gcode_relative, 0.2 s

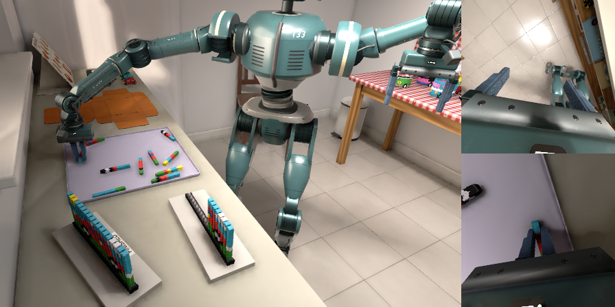R 441 -617 23, 1 1 -100, 54 -84 0, 13. L 348 391 361, 0 0 -100, 0 -100 0, 110. Base. Camera 1187 164 628, -82 -24 -51, -31 95 4

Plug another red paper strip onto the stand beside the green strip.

T1 G91 G1 X6.5 Y16.7 Z23.9 A4.2 B-4.3 C0.5 S8.4
